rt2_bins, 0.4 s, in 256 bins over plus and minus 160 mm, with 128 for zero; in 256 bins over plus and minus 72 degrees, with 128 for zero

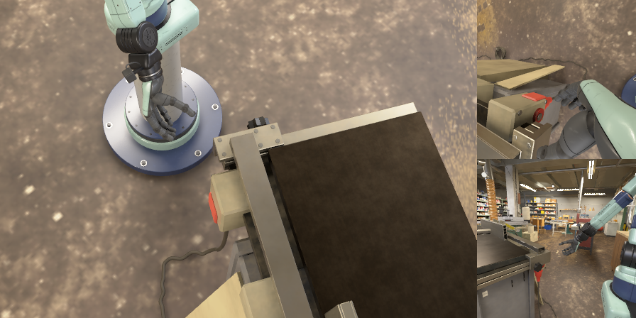R 216 384 903, -25 89 -37, 62 -15 -77, 80, tips 15 0 125, 21 94 126, 4 94 125, -12 95 122, -27 95 107. Camera 608 890 2295, -29 -23 -93, -72 69 6

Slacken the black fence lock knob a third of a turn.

0 71 146 96 138 168 104 43 128 128 128 128 128 128 128 128 128 128 128 128 128 128 128
